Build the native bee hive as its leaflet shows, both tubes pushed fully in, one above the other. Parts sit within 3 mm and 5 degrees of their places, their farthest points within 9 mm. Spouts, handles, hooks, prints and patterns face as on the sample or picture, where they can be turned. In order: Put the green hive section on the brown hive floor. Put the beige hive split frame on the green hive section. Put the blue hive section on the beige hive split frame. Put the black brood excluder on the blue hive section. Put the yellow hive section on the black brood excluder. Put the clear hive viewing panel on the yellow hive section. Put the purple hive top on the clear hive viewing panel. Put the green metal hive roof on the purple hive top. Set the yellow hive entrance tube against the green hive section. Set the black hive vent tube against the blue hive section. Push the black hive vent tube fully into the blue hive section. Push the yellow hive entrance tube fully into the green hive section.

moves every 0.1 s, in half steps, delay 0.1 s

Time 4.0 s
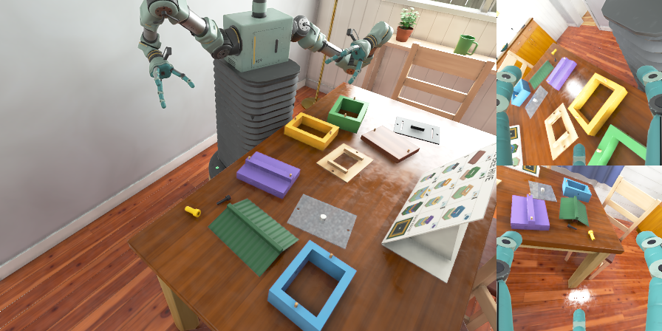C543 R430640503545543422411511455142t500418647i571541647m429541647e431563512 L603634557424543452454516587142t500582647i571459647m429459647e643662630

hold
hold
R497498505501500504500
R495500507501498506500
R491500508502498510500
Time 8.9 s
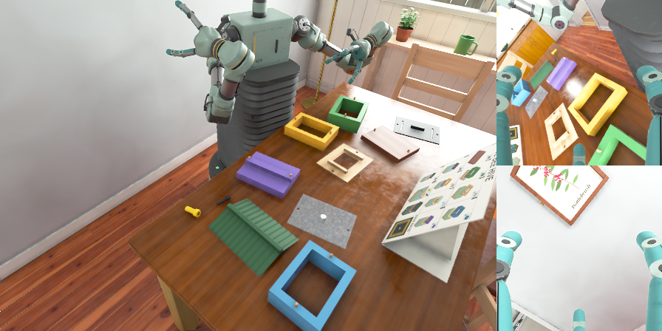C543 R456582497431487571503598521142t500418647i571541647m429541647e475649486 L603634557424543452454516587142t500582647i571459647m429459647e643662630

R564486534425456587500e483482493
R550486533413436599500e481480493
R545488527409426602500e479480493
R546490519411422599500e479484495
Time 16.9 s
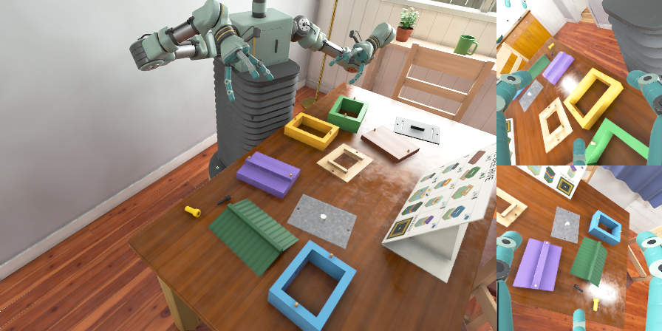C543 R505608460551564443429494430142t500418647i571541647m429541647e414604502 L609638557426548453450507586120t500568647i559466647m441466647e645659633

L581554501544478499500t500495500i490506500m510506500
L585556501544476497500t500495500i491506500m509506500
L585558501544474497500t500493500i490506500m510506500
L585558501544472497500t500492500i490506500m510506500
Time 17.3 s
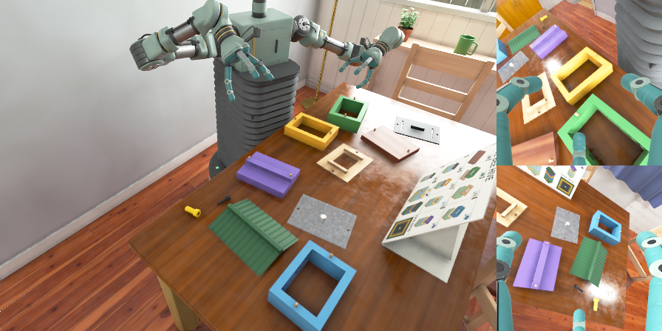C543 R505608460551564443429494430142t500418647i571541647m429541647e414604502 L622648556431559457440487579098t500561647i547473647m453473647e647652638

L585558501542472497500t500492500i490506500m510506500e512470496
L583558499542470497500t500492500i490506500m510506500
L583560499540470496500t500491500i496503500m504502500
L576562496539470494500t500491500i495503500m505502500
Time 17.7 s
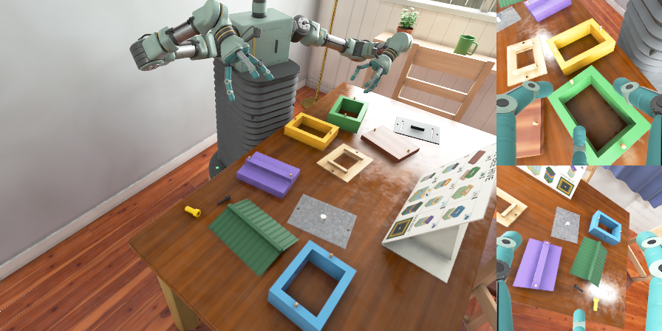C543 R505608460551564443429494430142t500418647i571541647m429541647e414604502 L638659556439570463427469561073t500549647i536479647m463479647e649648637

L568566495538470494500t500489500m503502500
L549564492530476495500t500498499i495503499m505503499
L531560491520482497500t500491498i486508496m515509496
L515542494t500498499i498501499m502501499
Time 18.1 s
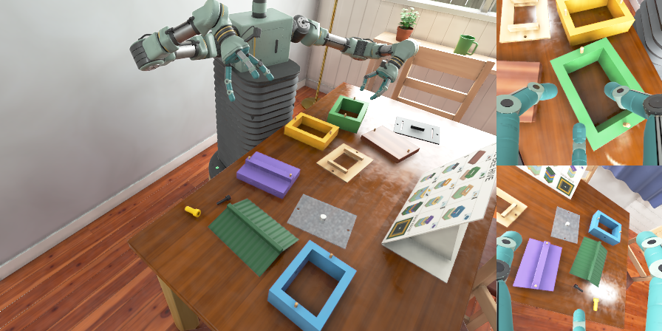C543 R505608460551564443429494430142t500418647i571541647m429541647e414604502 L646668555445577467420463547059t500543646i530483646m469482646e650646635

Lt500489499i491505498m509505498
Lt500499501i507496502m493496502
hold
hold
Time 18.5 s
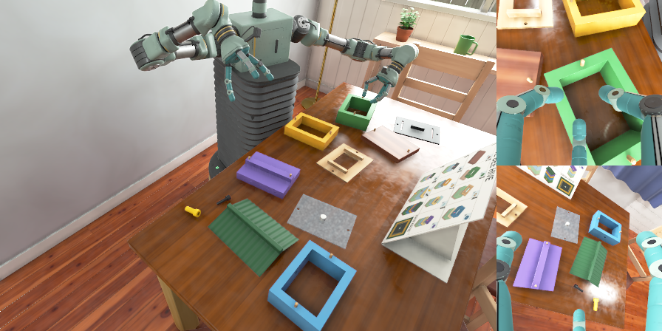C543 R505608460551564443429494430142t500418647i571541647m429541647e414604502 L647672554446578467419462545055t500537646i530483646m470483646e649647634

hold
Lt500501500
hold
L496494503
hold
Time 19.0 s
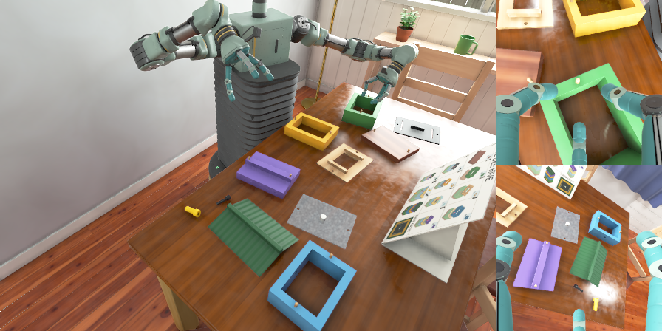C543 R505608460551564443429494430142t500418647i571541647m429541647e414604502 L647671554446578467419462545061t500539647i533481647m467481647e649647634

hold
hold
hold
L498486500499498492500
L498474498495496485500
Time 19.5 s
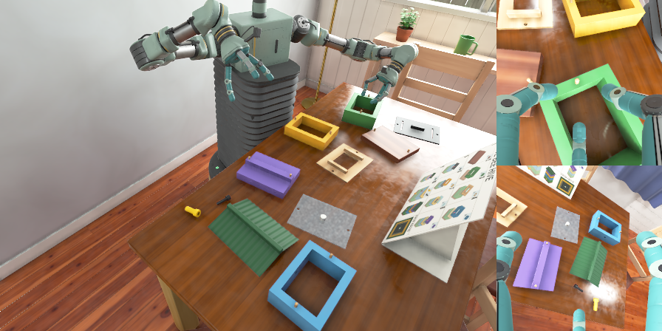C543 R505608460551564443429494430142t500418647i571541647m429541647e414604502 L647671554447578467418463544061t500539647i533481647m467481647e649647634

L495458495492492473500e501494508
L493448493490488463500
L492442489487486458500
L492438489486486454500
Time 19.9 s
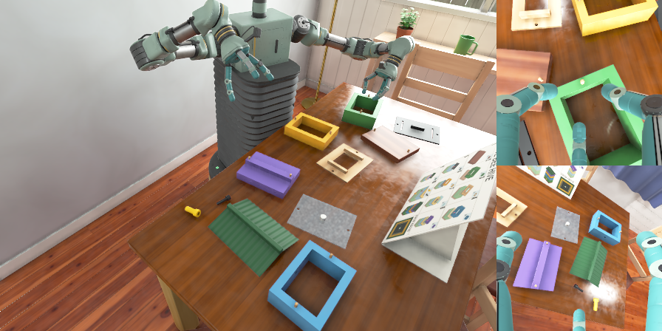C543 R505608460551564443429494430142t500418647i571541647m429541647e414604502 L646664553463584461411480541061t500539647i533481647m467481647e650645637

L492436489484486452500
L492436489484486452500
L492436489484486452500
L490438489484486452500
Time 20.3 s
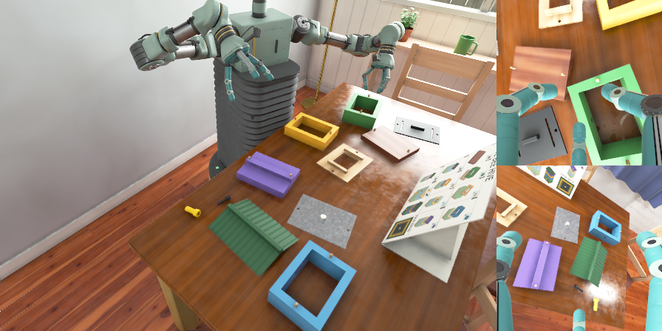C543 R505608460551564443429494430142t500418647i571541647m429541647e414604502 L646655551489587452406507535061t500539647i533481647m467481647e651641638

L490438489484486452500e506478487
L492438491482486452500
L492438489483486454500
L492438489483486454500
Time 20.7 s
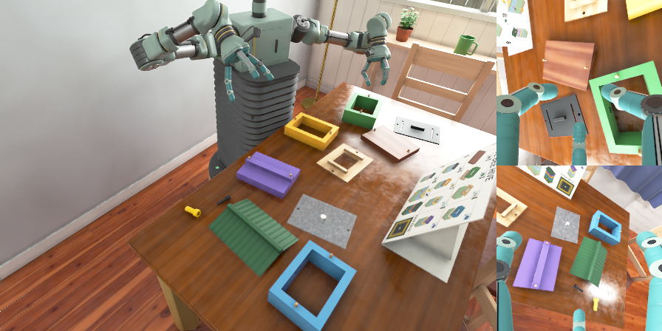C543 R505608460551564443429494430142t500418647i571541647m429541647e414604502 L646645549516582445410535526061t500539647i533481647m467481647e652637637

L492440489483486454500
L492442489483486456500e507456479
L492448491486490462500e508460485
L495456495487492470500e504466485
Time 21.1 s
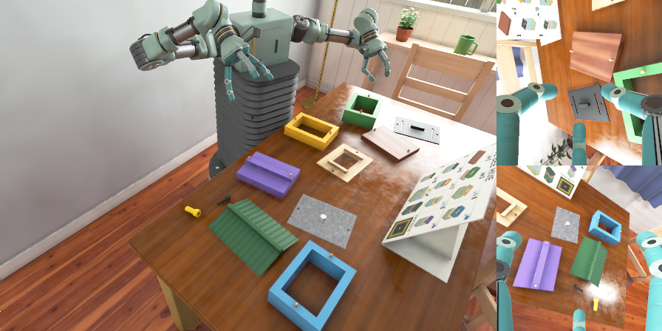C543 R505608460551564443429494430142t500418647i571541647m429541647e414604502 L645636546539570440419557515061t500539647i533481647m467481647e653631634

L498472498e503482491
hold
hold
L498496502500500498500
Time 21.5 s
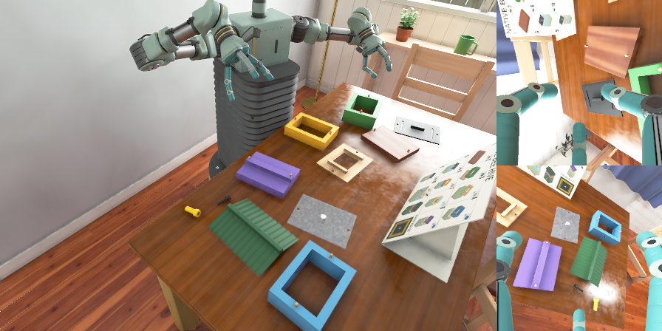C543 R505608460551564443429494430142t500418647i571541647m429541647e414604502 L645633546545565438424564511061t500539647i533481647m467481647e653628633

hold
hold
hold
B499504500
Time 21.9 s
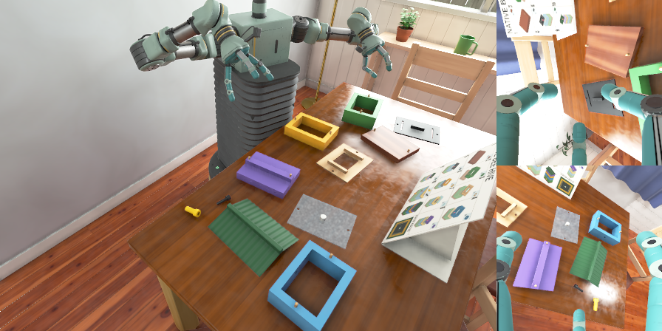C543 R505608460551564443429494430142t500418647i571541647m429541647e414604502 L645633546546564438424564511061t500539647i533481647m467481647e653628633

B496514500
B492529500
B489543500
B487553500
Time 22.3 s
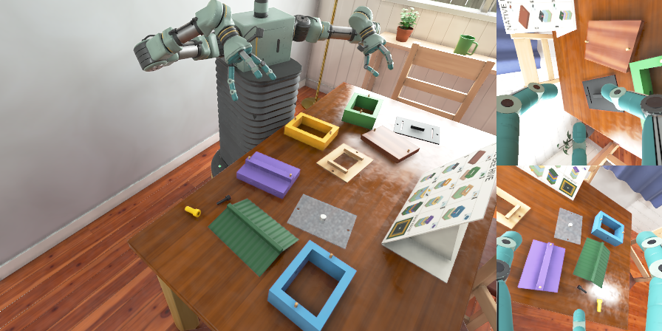C543 R511608467551564443429494430142t500418647i571541647m429541647e422604509 L652632553546564439425565512061t500539647i533481647m467481647e661628641

B485557500
B485556500
B487549500
B490538500
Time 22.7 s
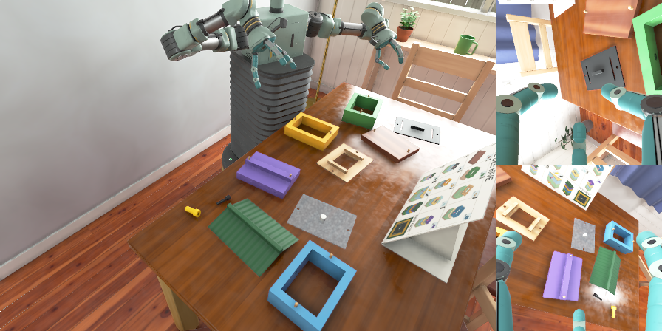C543 R531607487550564442429493430142t500418647i571541647m429541647e438604526 L672633573545564438424564511061t500539647i533481647m467481647e677628657

L493496493 B494524500
hold
hold
hold
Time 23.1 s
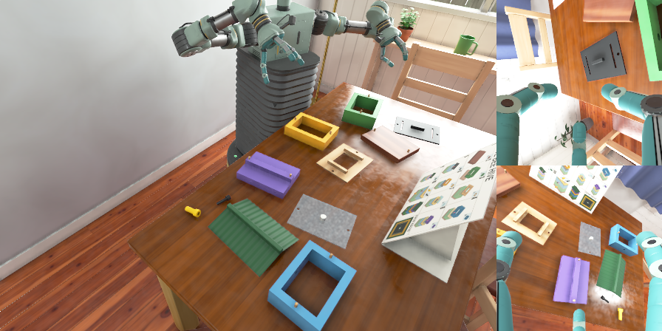C543 R533608488551565443429494430142t500418647i571541647m429541647e442605531 L674633574545564438424564512061t500539647i533481647m467481647e682628661

hold
L504498510
hold
hold
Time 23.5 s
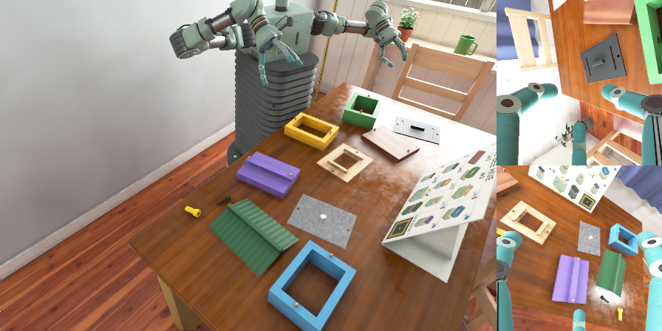C543 R533608489551564443429493430142t500418647i571541647m429541647e442604531 L674633575546564438424564511061t500539647i533481647m467481647e681628662

hold
hold
R498514502497500505500t500506500i495497500m505497500 L498506498501502506500
R503532504492498511500t500512500i490494500m510494500 L498518498503506516500e497508507
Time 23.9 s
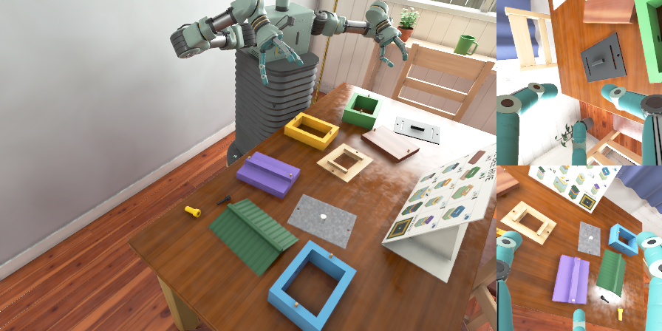C543 R533608489550564443429493430142t500419647i570540647m430540647e442604531 L674633575545565438424564512061t500539647i533481647m467481647e681628662

R505560503485496521500t500511500i490494500m510494500 L499532496504510528500e496514515
R507582503478494530500t500509499i491495499m509495499 L499540492506512538500e497520519
R508598501475494534500t500506500i491495500m509495500 L496546490507514543500
R509600503475494536500t500505500i490495500m510495500 L496550488506516548500
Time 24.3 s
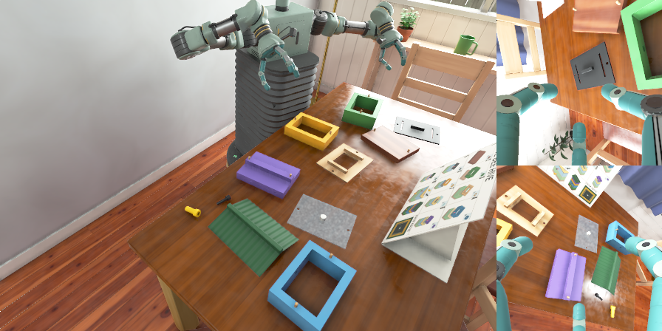C543 R533619489543565437433477430116t500433647i557533647m443533647e443606530 L673639573529573439415549518061t500539647i533481647m467481647e681631665

R507588503479494532500t500506500i490494500m510494500 L496552488506516550500
R505568503484496525500t500507500i490494500m510494500 L498554488506516550500
R503542504490498516500t500508500i490494500m510494500 L496552488506516550500
Rt500508500i490494500m510494500 L496552488506516550500
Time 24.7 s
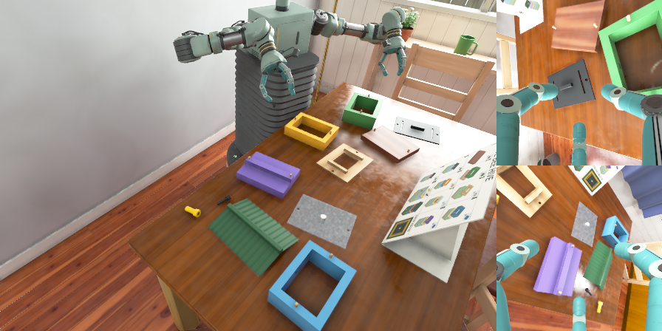C543 R534632489535564432439460431093t500441647i545526647m455526647e445609528 L672648571503580440407524527061t500539647i533481647m467481647e680637666

Rt500508500i490494500m510494500 L496554486504516550500
Rt500508500i490494500m510494500 L496554486504516550500
Rt500509500i489494500m511494500 L496554486504516550500
Rt500511500i495497500m505497500 L496554486504518550500
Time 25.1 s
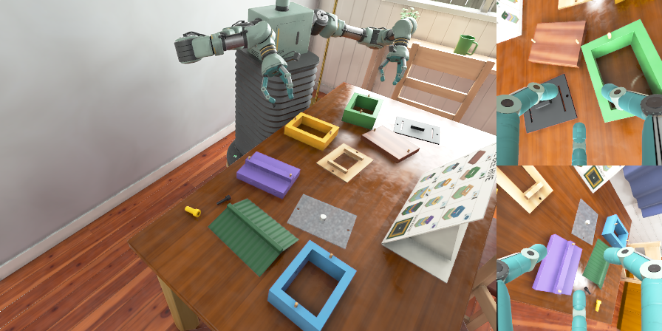C543 R534633489534564431440459432065t500453647i532518647m468518647e446609527 L670658569472578444407494537061t500539647i533481647m467481647e679643664

Rt500512500i495497500m505497500 L496554486504516548500e488546465
Rt500512500 L496554486501516546500
Rt500502499i494496498m506496498 L494552485502512536500
Rt500509497i486492495m514492495 L494548485502508526500
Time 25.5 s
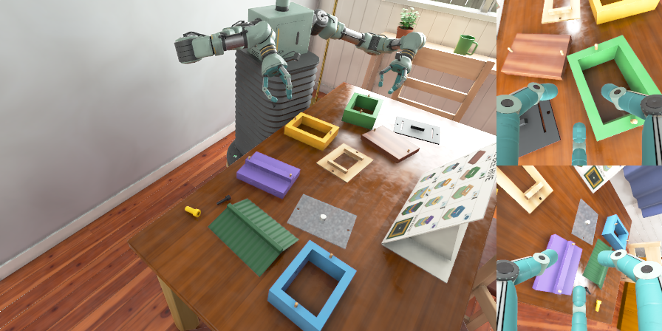C543 R535633489534564431440459432052t500464647i528516647m472516647e446609527 L670666567451570448414473544061t500539647i533481647m467481647e677650660

Rt500503499i497499499m503499499 L492534489
Rt500510499i492496498m508496498 L495518495501502506500
Rt500499502i508505503m492505503
Ri507504502m493504502
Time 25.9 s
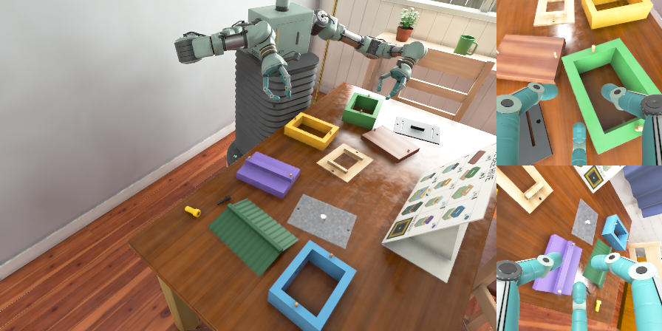C543 R534633489534564431440459432040t500469646i523514645m477514645e446609527 L669670565446567449417468545061t500539647i533481647m467481647e676653657

L498498502
Rt500499500
L498506498
L495524493
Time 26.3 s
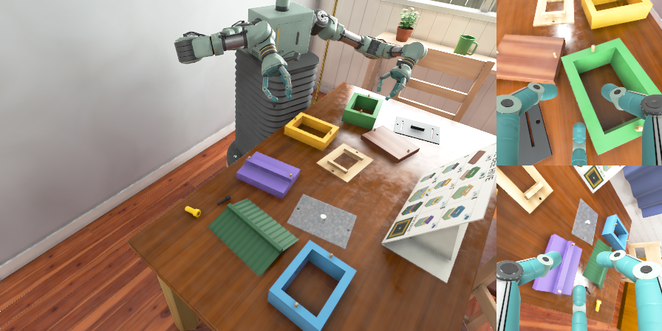C543 R534633489534564431440459432050t500467647i528517646m472517646e446609527 L669670565446567449417468545061t500539647i533481647m467481647e676653657

L489550483
L484578474
L481588469
L481584471
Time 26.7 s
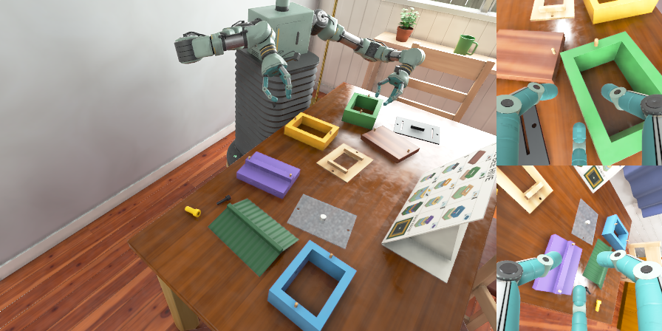C543 R534633489534564431440459432050t500467646i528517646m472517646e446609527 L667681561446567449417467546061t500539647i533481647m467481647e674658655

L484568476
L487552484500498500500
L490534489
hold
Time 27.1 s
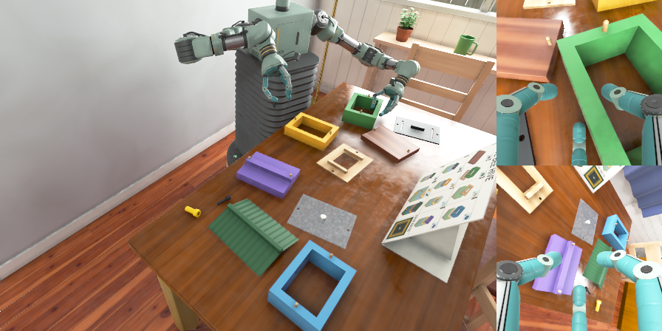C543 R534633489534565431440459432050t500467646i528517646m472517646e446609527 L665691558446567449417467545061t500539647i533481647m467481647e671662653

L498506498
hold
hold
hold
Lt500496500i496502500m504502500
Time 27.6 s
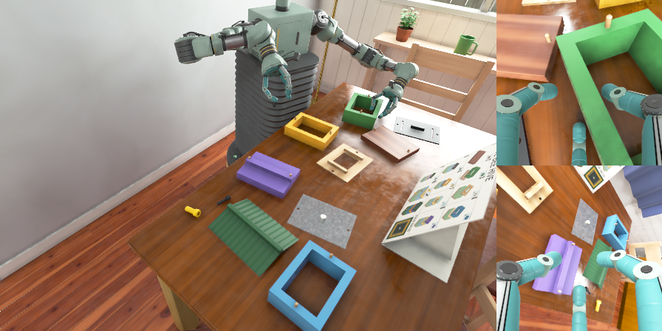C543 R534633489534564431440459432050t500467646i528517646m472517646e446609527 L664692557446567449417467545061t500539647i533481647m467481647e671663653

Lt500488500i489506500m511506500
Lt500488500
Lt500488500i489506500m511506500
Lt500502500i489506500m511506500
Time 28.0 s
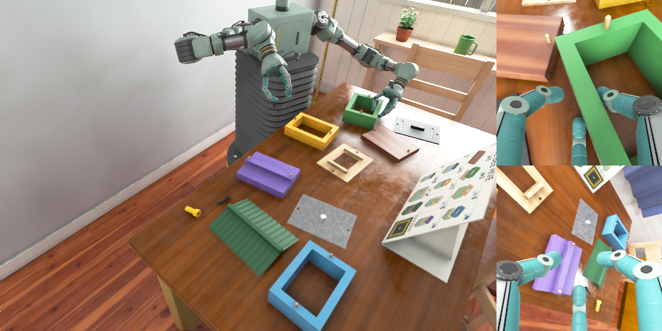C543 R534633489534564431440459432050t500467646i528517646m472517646e446609527 L664692557446567449417467545039t500528647i523487647m476485647e671663653

Lt500493497i492505496m509506496
Lt500485494i485508491m517511490
Lt500478490i482511486m520514485
Li486508491m517513488
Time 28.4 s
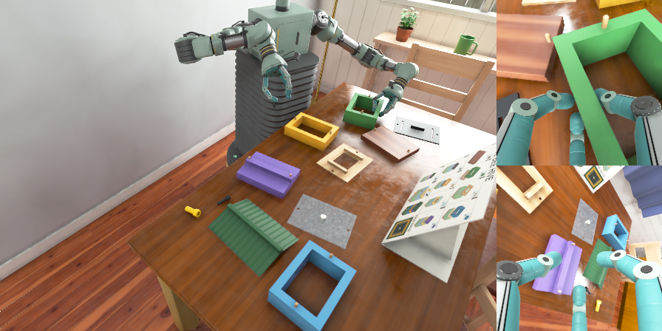C543 R534633489534565431440459432050t500467646i528517646m472517646e446609527 L664692557446567449417467545020t500525646i510492641m489489642e671663653

Lt500479491i488510492m513513491
Li490512493m507512495
hold
Li491513493
hold
Lt500479490i492514492
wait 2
L498484502i492515492m506513495
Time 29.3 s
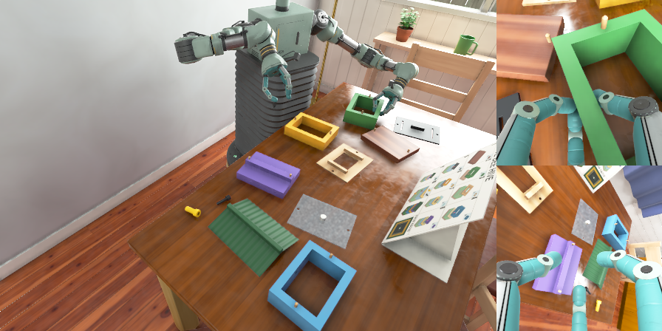C543 R534633489534564431440459432050t500467646i528517646m472517646e446609527 L664692557446567449417468545016t500524646i508492641m493490642e671663653

L498468502e503494491
L500440502i493516492m505512495
L500414502
L498390502m502512496
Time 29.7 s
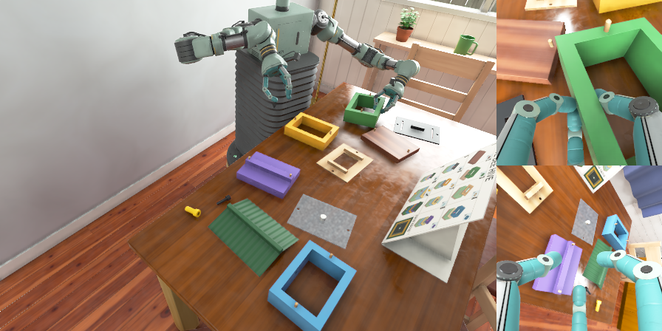C543 R535633489534565431440459432050t500467646i528517646m472517646e446609527 L665683557447567449417468545016t500525646i509493642m495490641e672661652

L498372502
L498382502i492516491m500512497
L498404502
L498440502
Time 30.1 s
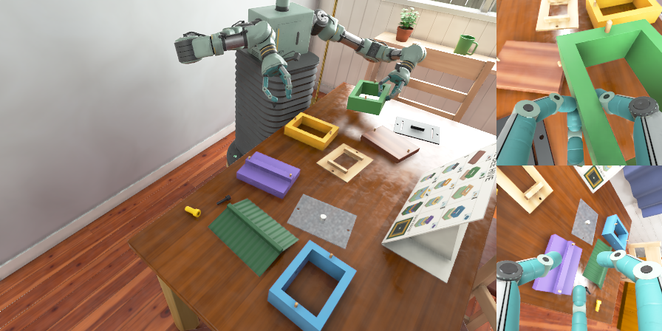C543 R534633489534564431440459432050t500467646i528517646m472517646e446609527 L665668557447567449417468545016t500525647i509493642m495490641e676652651

Lm499512498
hold
Lm497512499
hold
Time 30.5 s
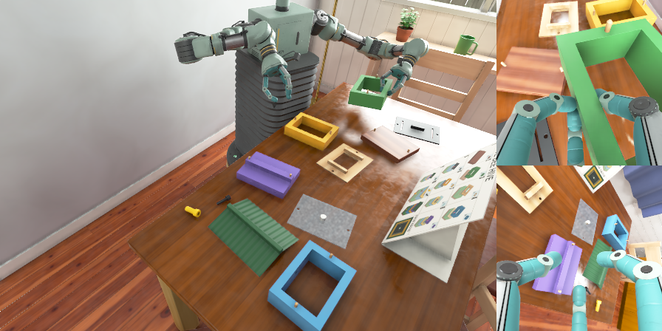C543 R535633489534565431440459432050t500467646i528517646m472517646e446609527 L665664557447567449417468545017t500525647i509493642m494490642e676651650

hold
L498494502501500504500t501477489i493517491m497512499 B501496502
B504486509
Lt501477488m495512499 B509471518
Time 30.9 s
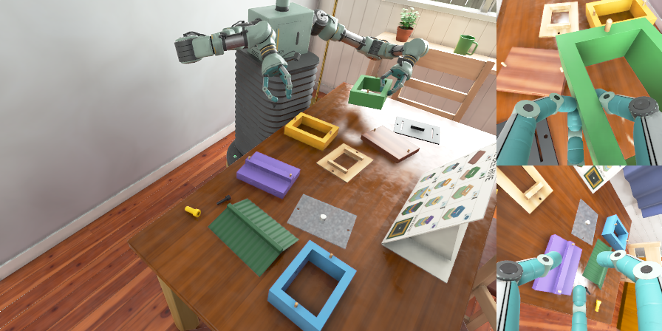C543 R535633488534564431441458431050t500467646i528517646m472517646e445609525 L665664558446566448416467544017t500525647i509493642m494490642e675651650

B514457526
B517447531
B518443533
Lt501476488m494512500 B517445533
